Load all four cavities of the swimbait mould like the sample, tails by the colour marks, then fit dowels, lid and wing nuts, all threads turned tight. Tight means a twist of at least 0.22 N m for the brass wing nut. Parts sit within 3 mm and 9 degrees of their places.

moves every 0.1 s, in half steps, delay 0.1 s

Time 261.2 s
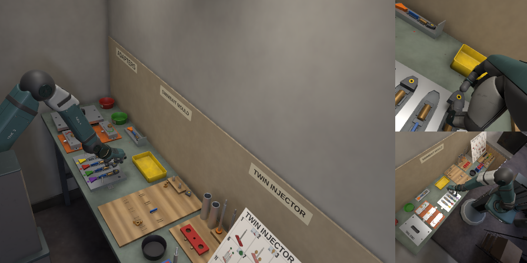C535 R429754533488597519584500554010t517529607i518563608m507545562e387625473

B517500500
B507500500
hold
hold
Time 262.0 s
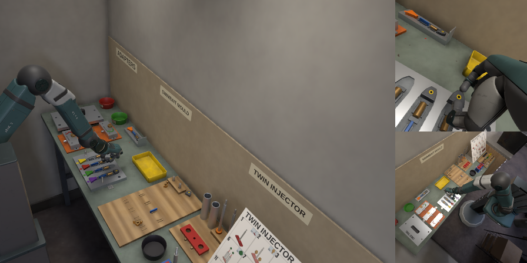C535 R424754540488597519584500554010t517529607i518563608m507545562e382625480

R505518497498498498500
R509534496
R510538498498498498500
R504530499
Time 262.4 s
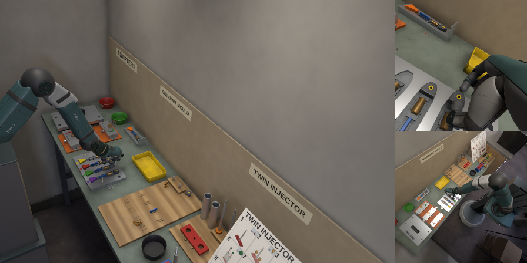C535 R426758539488598518584500555010t517529607i518563608m507545562e384628481

R500516498
hold
hold
R502500500
hold
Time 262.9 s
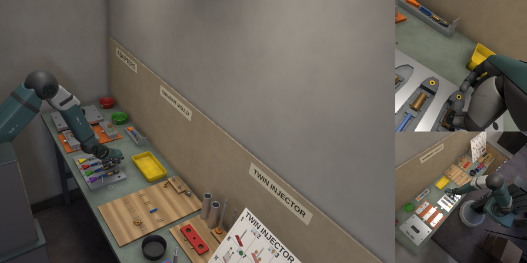C535 R426761539488598517583500555010t517529607i518563608m507545562e386631483

R502502500
R500504498
R500506498
R500506500
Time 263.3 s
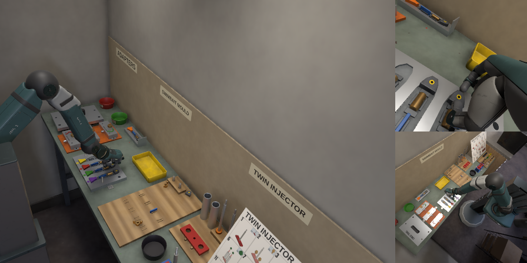C535 R426762539488598517583500555010t518529607i518563608m507545562e386631483

hold
R500502500
hold
hold
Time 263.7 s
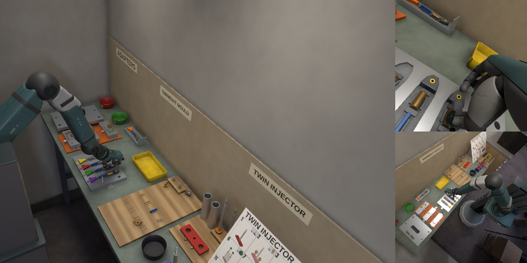C535 R426763539488598517583500555010t518529607i518563608m507545562e386632484

Rt499503498i501495498
Rt500501499i501498499
Rt500499500i500501500
Rt500496500i500503500
Ri499504500
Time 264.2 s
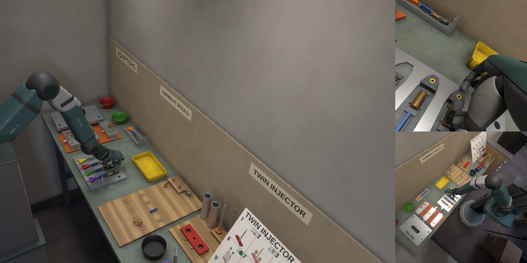C535 R426763539488598517583500555010t518529607i518563608m507545562e386632484

hold
R500500500t499497501
hold
Rt499497501
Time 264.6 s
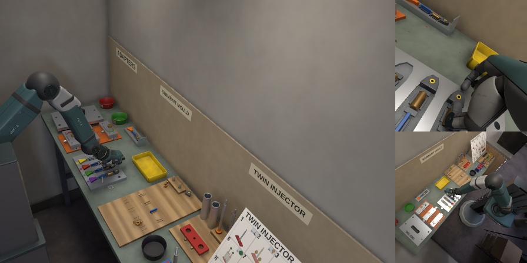C535 R426763539488598517583500555015t517526606i517567608m507545562e386632484

R500492498
R503482495t499490501i499507500m500499502
R522476477497500497500t499492500i499508500m500499507
R541478454494500493500t499496499i499506499m500499508
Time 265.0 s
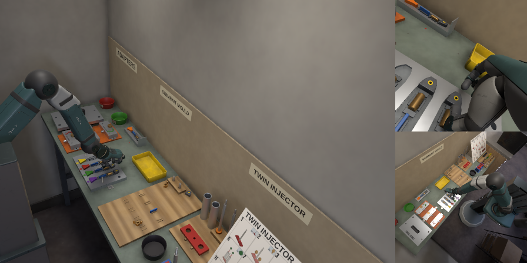C535 R428760537489598516583500555025t516518607i516572608m507544565e386629481

R565482429491500488500t500500499m500499507
R581488411487500486500m500500505
R589490401484500485500
R591492399483500485500m500500502
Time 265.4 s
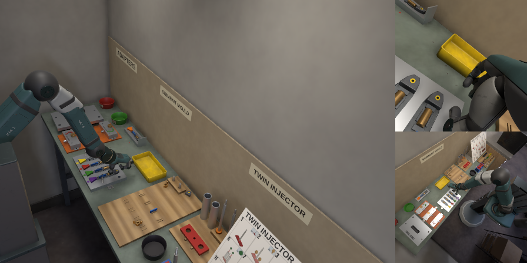C535 R441757522497600509583497555025t516518606i516575607m507543573e390627475

R590492397483500487500
R590492397481500488500
R593490398481500488500
R593490398481498490500
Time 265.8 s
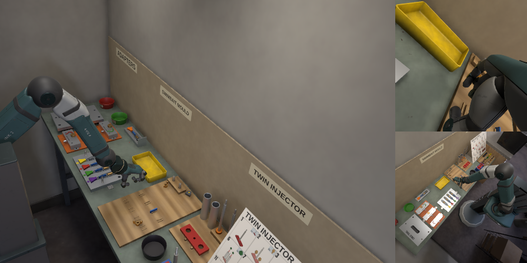C535 R460755501507600496583497556025t516519606i516575607m507543574e396626465

R589492399479498490500
R583494402482498492500
R569494420484498493500
R553494440489498494500
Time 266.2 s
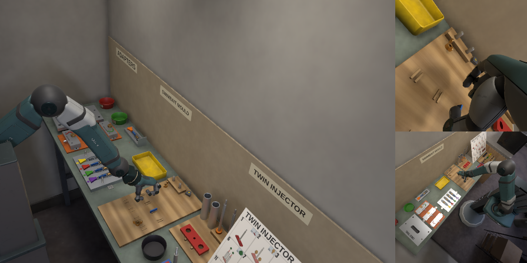C535 R478754481513598483582499557025t516519606i516575607m507543574e402628455

R529496465493498497500
hold
hold
R500500498
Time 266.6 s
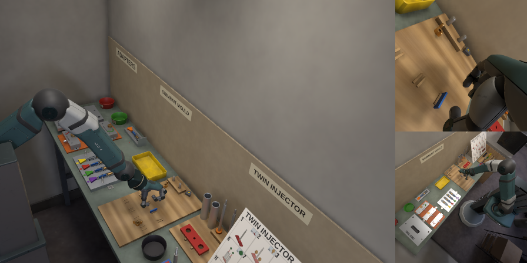C535 R483753475514597479582500558025t516519606i516575607m507543574e405629452

hold
hold
R500522500
R500544500
R500550500
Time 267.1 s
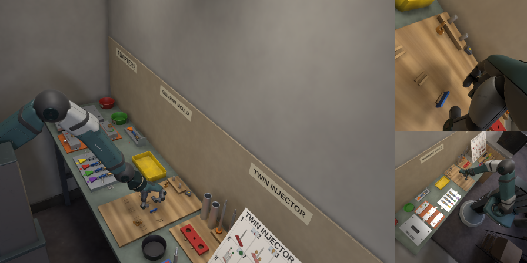C535 R483756475515597479582500558025t516519606i516575607m507543574e406630452

R500540500
R498522500
hold
hold
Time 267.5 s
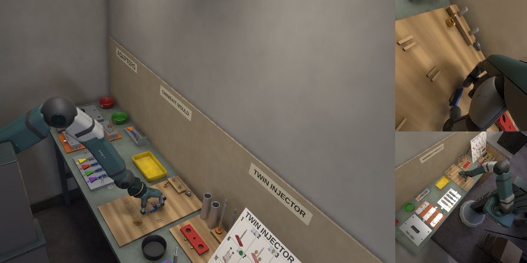C535 R483763475515597479582500558025t516519606i516575607m507543574e410636453

R500500500t500505500i500495500
hold
Ri501495500
Ri501495500
Ri501495500
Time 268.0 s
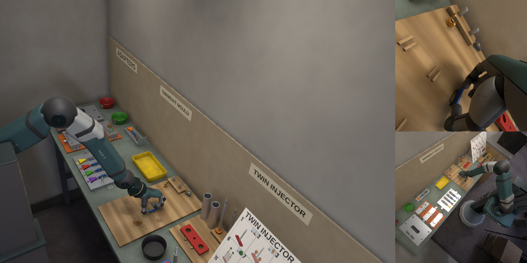C535 R483763475515597479582500558018t516523606i517569607m507543574e410636453

Rt500498500i499500500
Rt501501499i500499499m500500499
Rt500502499i500498499m500500497
Rt501504499i501496499
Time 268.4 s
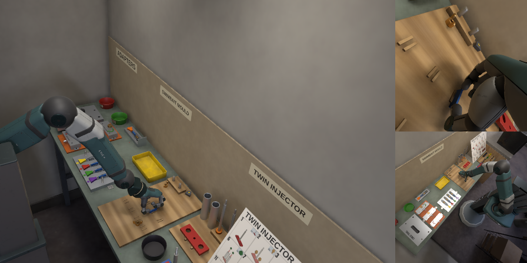C535 R483763475515597479582500558018t516522606i517568607m507543574e410636453

Rm500500497
Rt500503499m500500497
Rm500500497
Rm500500497
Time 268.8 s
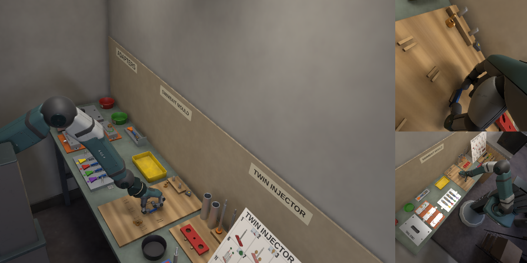C535 R483763475515597479582500558017t517524607i518568607m507543570e410636453

hold
R502496500m500500497
R502492500
R500484500
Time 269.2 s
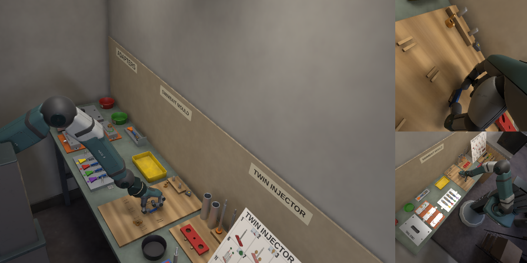C535 R483762475515597479582500558016t517524607i518568608m507543566e409636453

R493478497
R473470489
R447462481500502500500
R416458471m500501499
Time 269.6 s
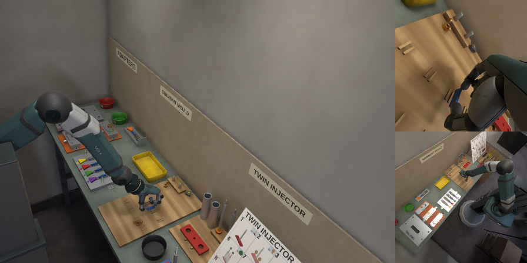C535 R477756473515597479582500557016t517524607i518568608m507543565e404629451

R400460464
R409468466500502500500
R431476474
R462488486
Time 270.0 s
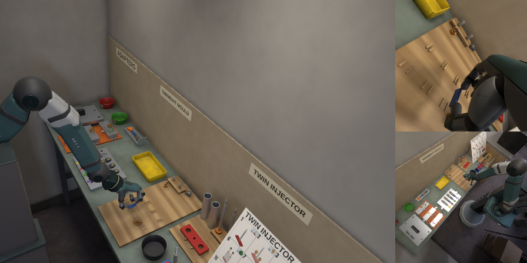C535 R460749467515597479582499557017t517524607i518568608m507544564e395619448

R487496495
hold
hold
hold
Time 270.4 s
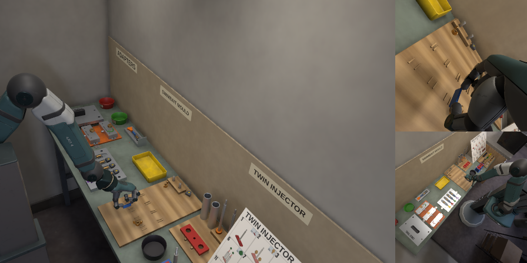C535 R457748466515597479583500556017t517524607i518568608m507544564e392617447

hold
B506500500
B515500500
B527500500
B538500500
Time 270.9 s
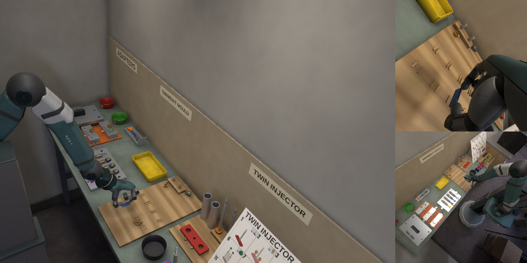C535 R455748469514597479583500556017t517524607i518568608m507544564e390617449

B548500500
B555500500
B561500500
B565500500
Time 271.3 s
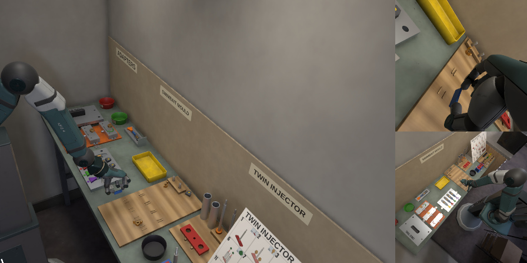C535 R443748486515597479583500556017t517524607i518568608m507544564e379617465

B569500500
B569500500
B567500500
B563500500
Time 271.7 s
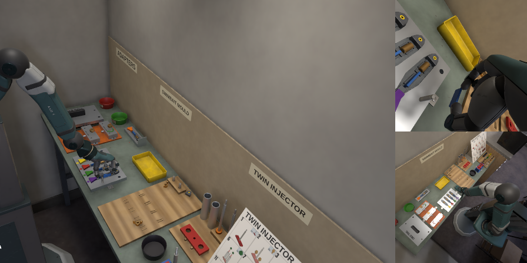C535 R426748510515597479583500557017t517524607i518568608m507544564e363617488

B558500500
B550500500
B542500500
B533500500
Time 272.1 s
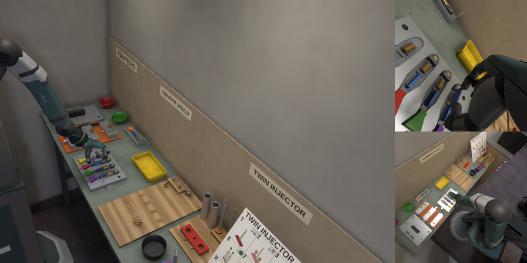C535 R412748528515597479583500556017t517524607i518568608m507544564e348617508

B522500500
B510500500
hold
hold
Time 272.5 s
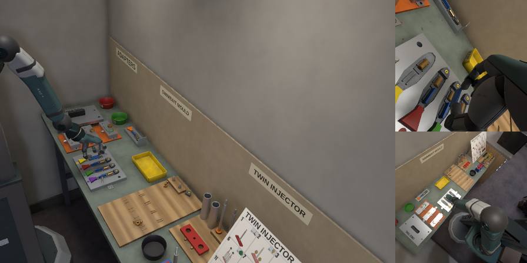C535 R408748535515597479583500556017t517524607i518568608m507544564e342617516

hold
hold
R486514519505502503500
R470528541511502504500
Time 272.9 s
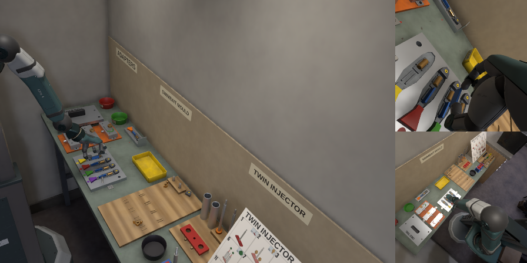C535 R407749536514597480583500556017t517524607i518568608m507544564e343617517

R461538555513502505500
R457544558514504507500
R468544544509502506500
R483538526505500503500
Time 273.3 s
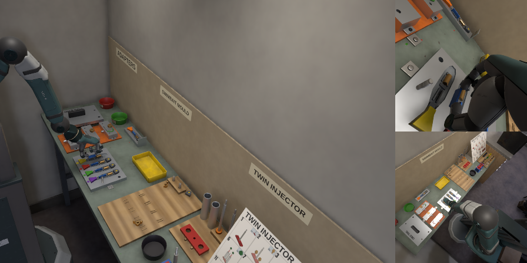C535 R399758547509599488584498554017t517524607i518568608m507544564e347622524

R492522512502500502500
hold
hold
hold
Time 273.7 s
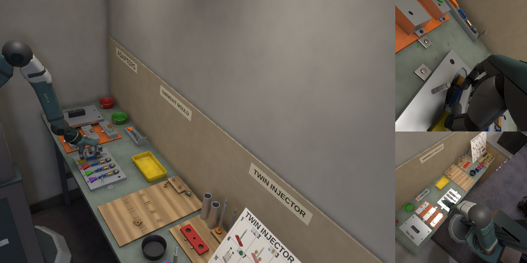C535 R398761548509599489584498554017t517524607i518568608m507544564e348624525

R502500500
hold
R502502500
R500504500
R500506500
R500506500
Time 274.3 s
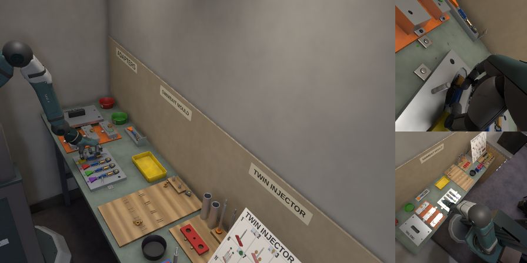C535 R398761548509599489584498554017t517524607i518568608m507544564e349625525

hold
hold
hold
hold
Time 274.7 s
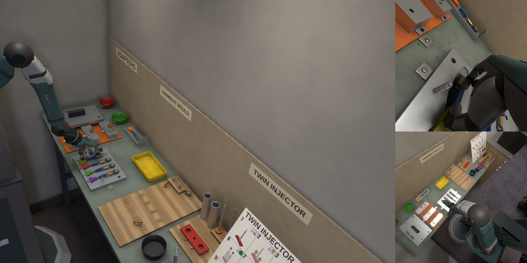C535 R398762548509599489584498554017t517524607i518568608m507544564e349625526

hold
Rt499501499
Ri500498499
Rt500499500i500501500
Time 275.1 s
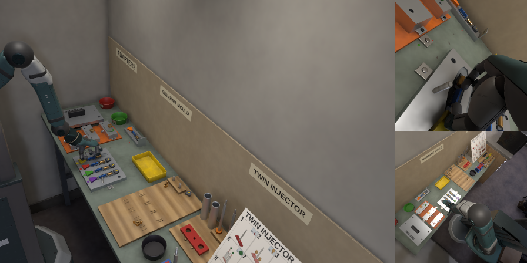C535 R398762548509599489584498554017t517524607i518568608m507544564e349625526

Rt500497500i500503500
Rt500496500i500504500
Ri499504500m500499503
Rt500499500m500499506
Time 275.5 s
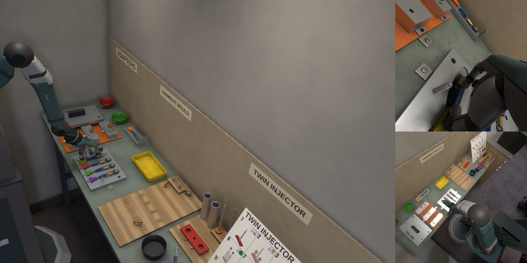C535 R398762548509599489584498554022t517521606i517572608m507544565e349625526

R500494500
R500484500t500498500i500503500
R517478511507508503500t499490507i499513510m500500503
R540478526514518507500t499486515i499518518m500500503
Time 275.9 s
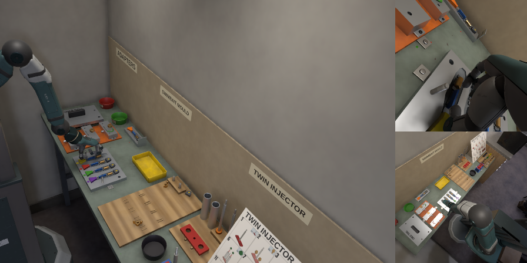C535 R399760548509599490584498554024t517519607i517575609m507543570e348624525

R570482542523530511500t500485516i499514514m500500503
R594486558528540515500t500489510i500506506
R608488565532546516500t501496504i500501501m500500502
R613488568534548517500t500498501
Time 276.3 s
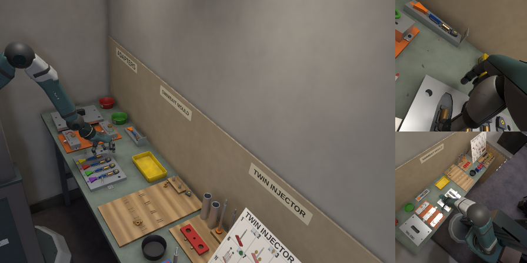C535 R415757559499600506595499532051t516502624i515592626m507543573e350626526

R610488566532546516500t499499500
R606486563532544514500
R591488552527538513500
R572492540521530510500
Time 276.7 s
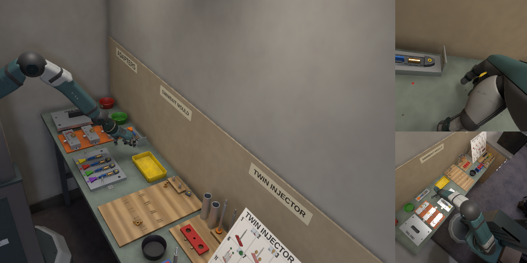C535 R439754575493594532600509497051t515501625i515593626m507543574e359638531

R544494523513518505500
R518498508506508501500
hold
R500500498
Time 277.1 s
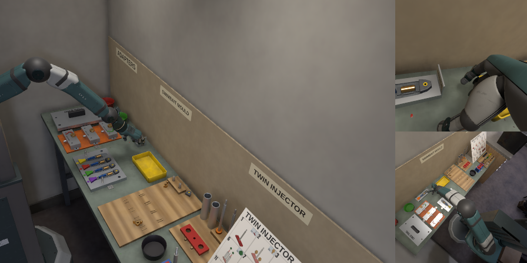C535 R445753578493592538599512489052t515501624i515593626m507543574e361642532

hold
B495500500
B482500500
B467500500
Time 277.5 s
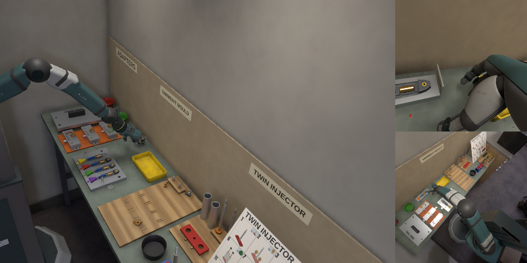C535 R446753576494592538599511489052t515501624i515593626m507543574e362642529

B454500500
B445500500
B441500500
B444500500
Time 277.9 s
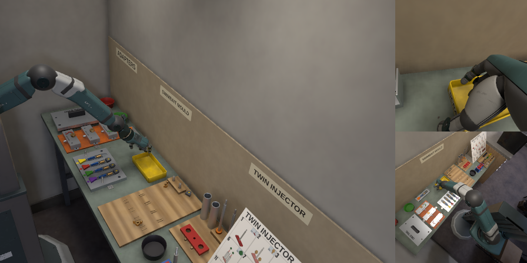C535 R457753560494592538599511489052t515501624i515593626m507543574e371642517

B451500500
B463500500
B477500500
hold
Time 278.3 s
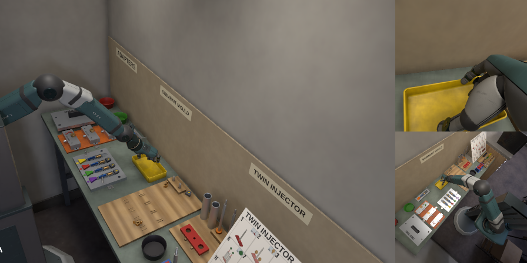C535 R469753545494592538599511489052t515501624i515593626m507543574e383642500

hold
B500500500
B497500500
B496500500
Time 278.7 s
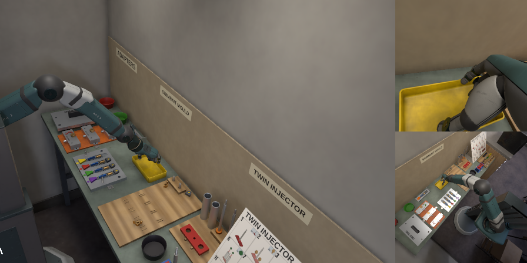C535 R469753544494592538599511489052t515501624i515593626m507543574e385642498

B495500500
B494500500
B493500500
B492500500
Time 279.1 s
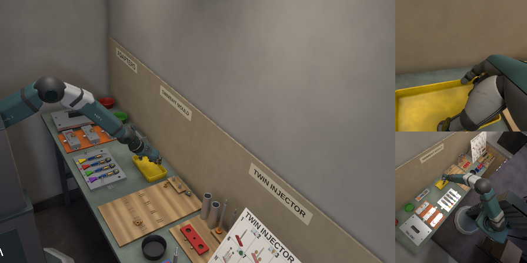C535 R470753542494592538599511489052t515501624i515593626m507543574e386642496

B492500500
B491500500
B491500500
B490500500
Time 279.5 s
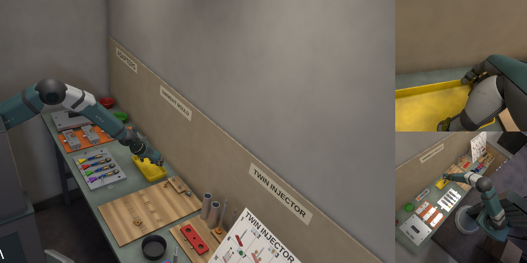C535 R473753539494592538599511489052t515501624i515593626m507543574e388642494

B489500500
B489500500
B489500500
B489500500
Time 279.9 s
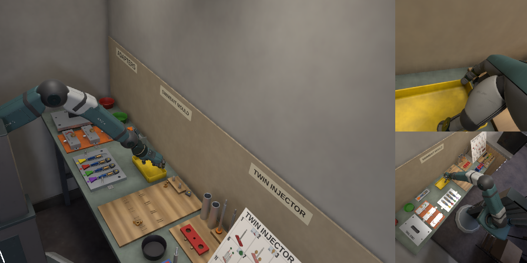C535 R476753535494592538599511489052t515501624i515593626m507543574e391642489

B489500500
B489500500
B489500500
B490500500
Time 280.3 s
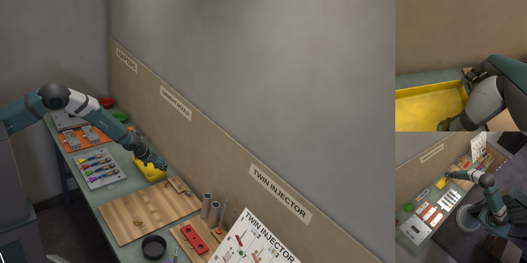C535 R478753532494592538599511489052t515501624i515593626m507543574e393642486

B490500500
B491500500
B491500500
B492500500
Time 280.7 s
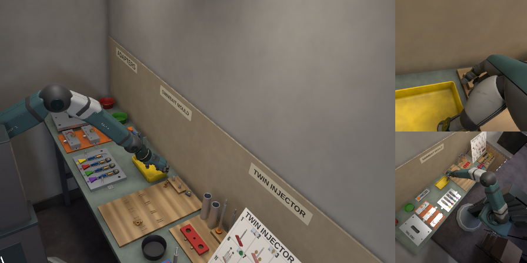C535 R481753528494592538599511489052t515501624i515593626m507543574e396642482

B493500500
B494500500
B495500500
B496500500
